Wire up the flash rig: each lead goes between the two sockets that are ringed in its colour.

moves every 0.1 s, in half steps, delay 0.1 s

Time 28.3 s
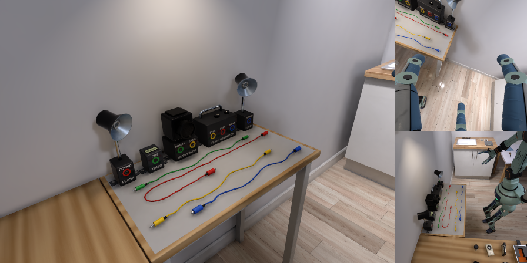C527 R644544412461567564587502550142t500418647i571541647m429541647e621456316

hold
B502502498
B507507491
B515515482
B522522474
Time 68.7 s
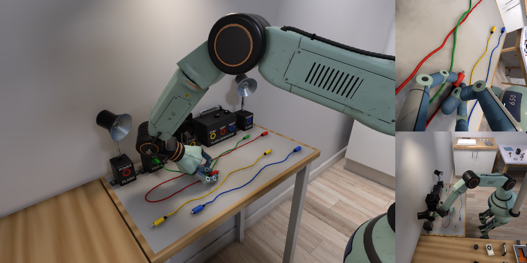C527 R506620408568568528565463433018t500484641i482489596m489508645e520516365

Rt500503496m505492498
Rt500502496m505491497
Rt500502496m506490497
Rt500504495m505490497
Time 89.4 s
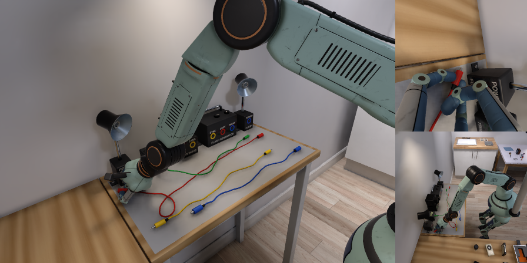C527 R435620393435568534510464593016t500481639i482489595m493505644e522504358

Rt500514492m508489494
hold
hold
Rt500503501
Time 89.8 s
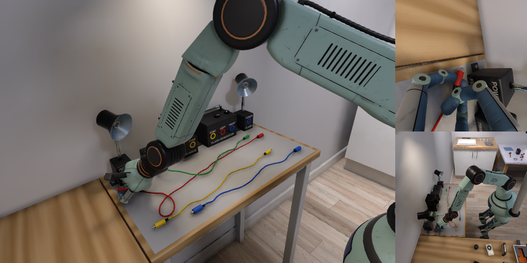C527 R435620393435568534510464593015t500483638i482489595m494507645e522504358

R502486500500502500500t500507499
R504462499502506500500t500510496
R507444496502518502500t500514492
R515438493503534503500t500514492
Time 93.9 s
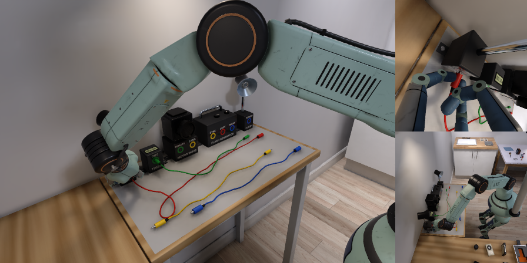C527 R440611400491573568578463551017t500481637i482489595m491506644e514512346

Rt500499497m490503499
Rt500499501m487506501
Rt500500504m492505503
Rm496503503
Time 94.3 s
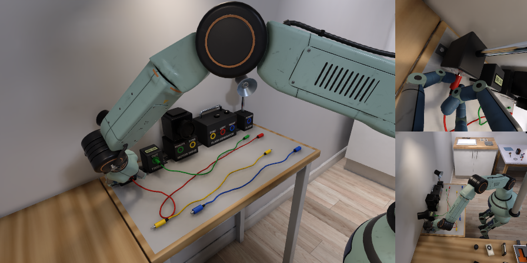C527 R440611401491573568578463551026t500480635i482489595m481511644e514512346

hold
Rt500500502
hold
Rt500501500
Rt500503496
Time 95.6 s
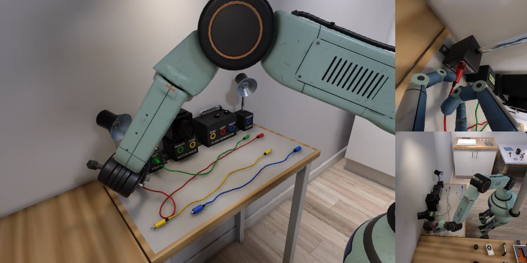C527 R442608395468549581570455555028t500481638i482489595m477514646e514508341

R512492471540464524500
R513494473536468523500
R510494479529474522500
R506498489517484515500
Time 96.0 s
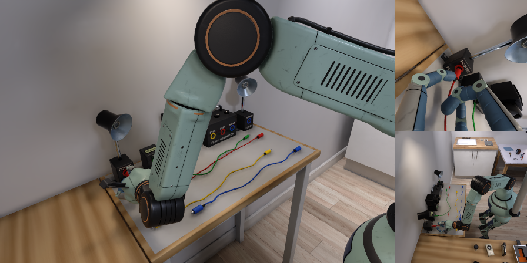C527 R444606389443521580565451559029t500480640i482489595m477514646e512512341

hold
hold
hold
Rt500503500i503502512m502499500
Ri507504516
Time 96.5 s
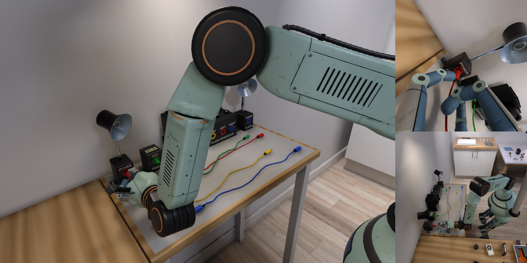C527 R444606389441517579564451559029t500480640i483489596m477514646e512514341

Ri508505517
Ri510506516
Ri511507515
Ri512507514
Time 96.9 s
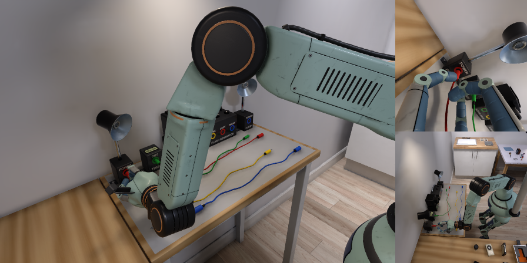C527 R444606389441517579564451559019t500482640i492495616m478513646e512514341

Ri513508513
Ri514508512
Ri511507510
Ri509505508
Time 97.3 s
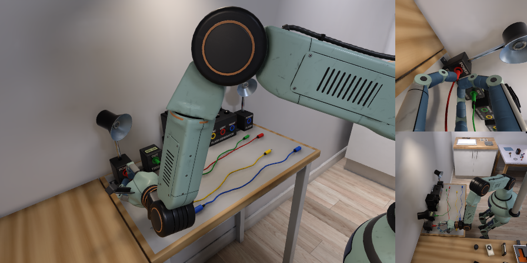C527 R444606389441517579564451559018t500482640i507504632m478513646e512514341

Ri506504506
Rt500500501i505503506
R502504502t500476507i508505508m504498500
R509524506t500466506i506503507
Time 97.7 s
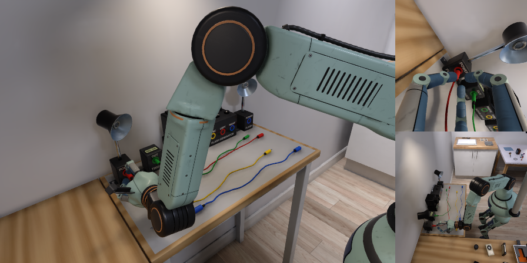C527 R444606389441517579564451559024t500482641i515509641m478513646e512514341

R515544511t500483504i503501504m504498500
R510538508t500505500i498499501m504497500
R503516503t500505500i496498500m504497500
R500504502t500506500i496498500m504497500
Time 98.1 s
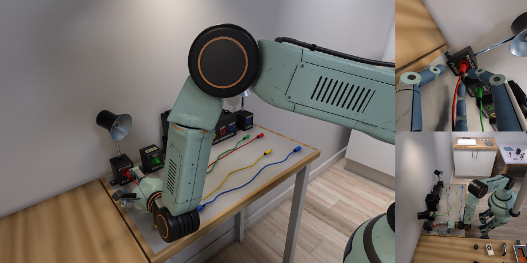C527 R446613390441517579564451559036t500463647i519511646m483510647e510519343

Rt500505500i496498500m504498500
Ri496498500m504498500
Rt500506500i496497500m505498500
Rt500506500i496497500m505498500
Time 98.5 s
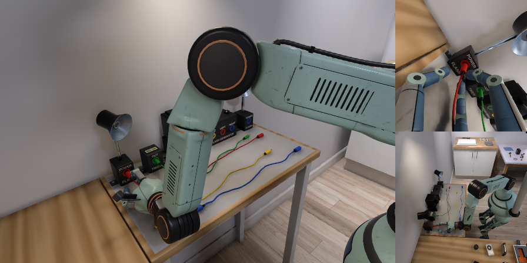C527 R446613391441517579564451559025t500468647i514509647m488507647e510519343

Rt500506500i496497500m505497500
Rt500506500i495498500m505497500
Rt500506500i495498500m505497500
R498498502t500506500i495497500m505497500
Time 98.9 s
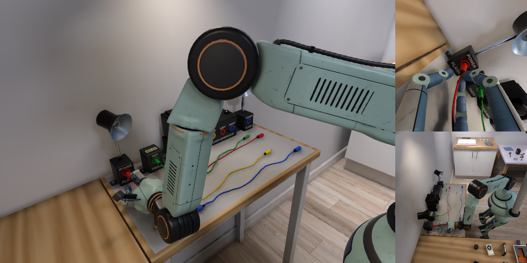C527 R446613391441517579564451559013t500476647i510506647m493504647e510519343

R497496503t500506500i495497500m505497500
R493492504t500506500i494497500m506497499
R493490504t500506500i493497499
R493492506t500506500i492496498
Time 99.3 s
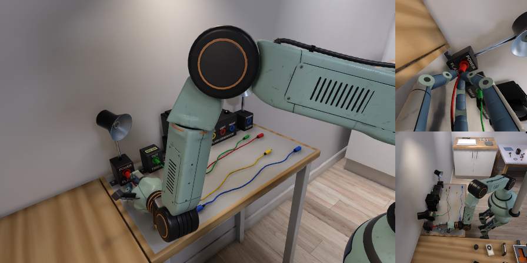C527 R445612391441517579564451559004t500483647i507503649m495502649e511518343

R493498508t500506500
R492500510t500506499
R490500512t500507497i488494493m513494493
R489500515i487493493
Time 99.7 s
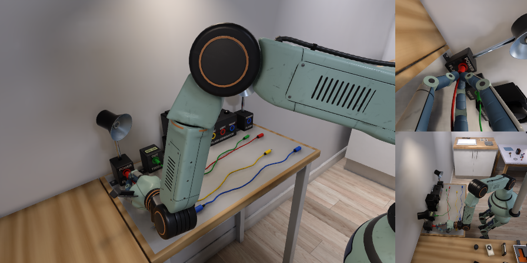C527 R444611392441517579564451559000t500487647i505503649m495502649e511518344

R489500517500500500500t500507497
R489500517m512494493
hold
hold
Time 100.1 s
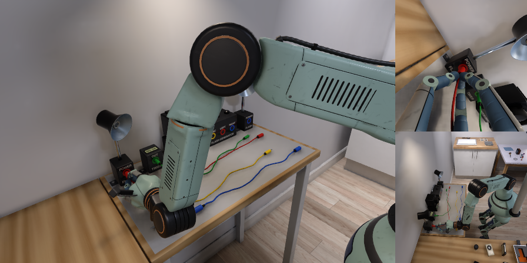C527 R444611392440518578564451559000t500487647i505502649m495502649e511518344

R494500518
R496500519
R496500519
R494502518
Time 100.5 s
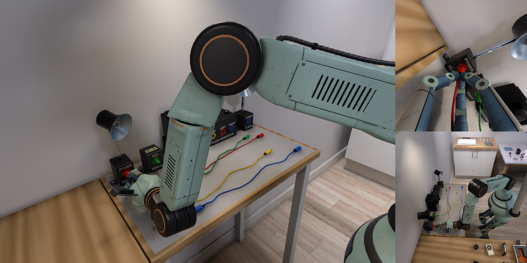C527 R444611393441518578564451559000t500487647i505502649m495502649e511518345

hold
hold
R494500509t500506497i490495494m510495494
R495500505t500501498i498500496m501500496
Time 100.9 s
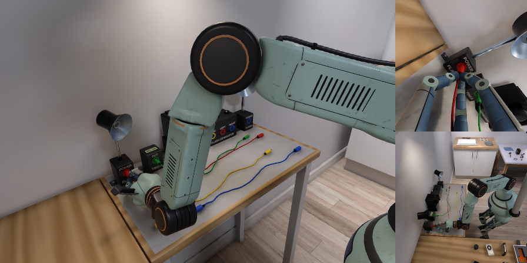C527 R445611393441518578564451559000t500487647i505502649m495502649e511518345

R497500503t500496499i508506497m492506497
R502498500500502500500t500494500i511508498m488507498
R517486486495504497500t500494501i512507500m488507500
R534472478491508494500i507504501m493504501
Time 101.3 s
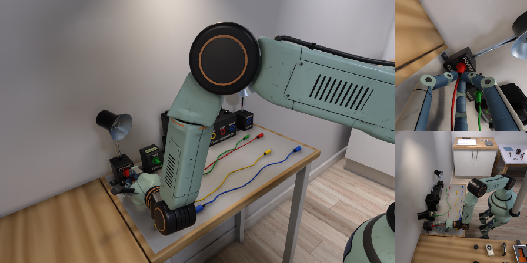C527 R445611393441518579564451559014t500482646i512507646m488507646e512516344

R547456500483520487500t500499500
R554450533474530483500
R563460556472532485500
R571474565477532489500
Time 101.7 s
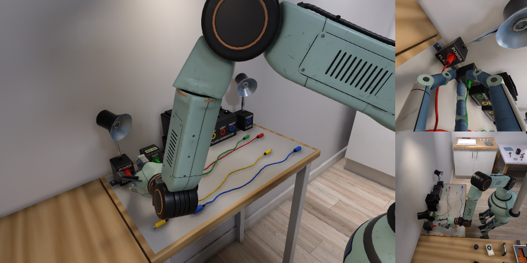C527 R456602396456535583569453556022t500481647i516510647m483509647e520499344

R574484568482532492500
R576490568485530495500
R578490569487528495500
R576490568487528495500
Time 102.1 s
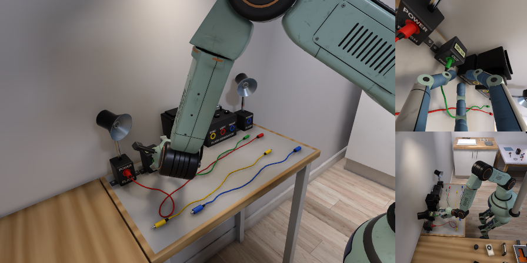C527 R473599410477548585578457546022t500481647i516510647m483509647e528491351

R578492569487530497500
R576496568487528499500
R576498568487528499500
R578500567490528500500
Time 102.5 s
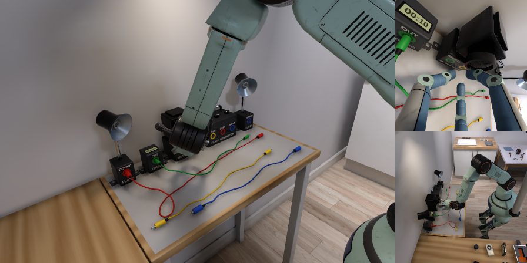C527 R490598425495556583585459533022t500481647i516510647m483509647e535488359

R578502567492528500500
R576506568492528500500
R576506568492528500500
R576508568492528502500
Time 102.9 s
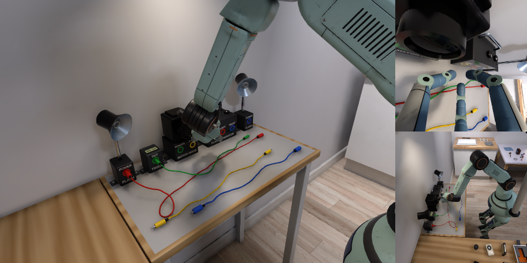C527 R507599440512562578590461517022t500481647i516510647m483509647e541487367

R578510567490528502500
R578514567488528503500
R573522564487530505500
R566534560485532507500
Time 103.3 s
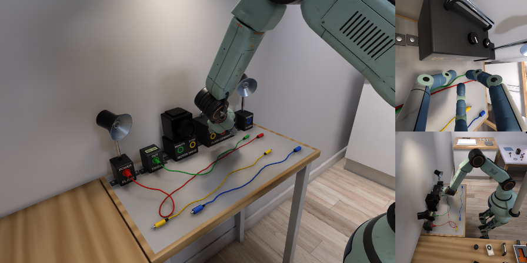C527 R525602454526568568593463501022t500481647i516510647m483509647e547490377

R548540545483528508500
R531538530484522510500
R513522514491512506500
R505508503
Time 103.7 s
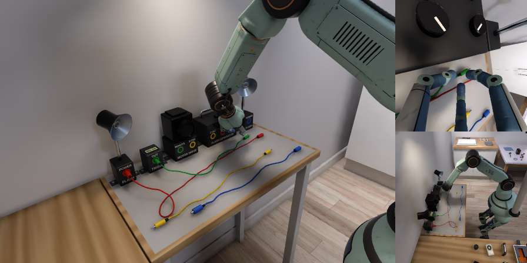C527 R535610462533577554594468487022t500481647i516510647m483509647e549496384

hold
hold
Rt500498500i492495500m497502500
Ri482489489
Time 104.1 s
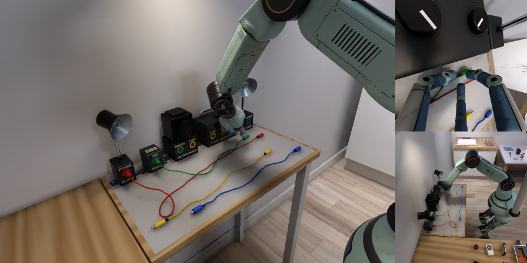C527 R535611462534577554594468487022t500480647i515509647m483510647e549496384

Rt500499500i482489489
Ri482490487
Ri484491485
Ri485492485
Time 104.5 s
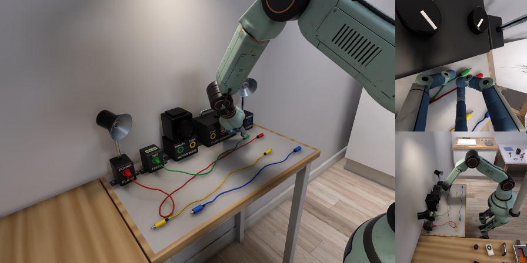C527 R535611462534577554594468487018t500479647i493496633m480511647e549496384

Ri490494486
Ri494496489
Ri497498491
Ri498499492
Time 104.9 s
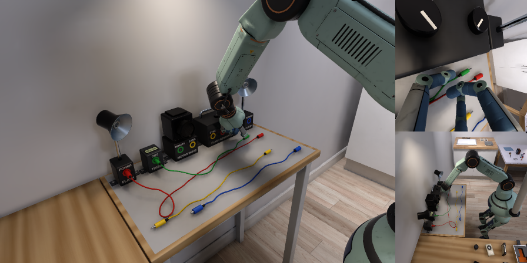C527 R535611462534577554594468487026t500479647i482490617m480511647e549496384

Ri499500492
Rt500502498i499500492
Rt500504497i500500493
Rt500504497i500500492
